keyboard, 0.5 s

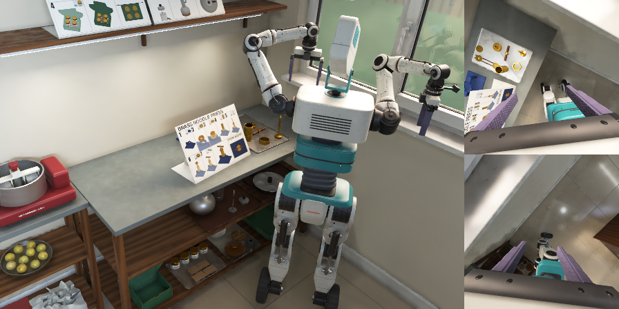R 876 817 1613, 0 100 0, -27 0 -96, 82. L 405 770 1997, 0 100 0, 96 0 -27, 128. Base. Camera 1222, 3 52 85, 100 -5 0

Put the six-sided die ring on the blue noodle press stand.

B 2 0 3.5
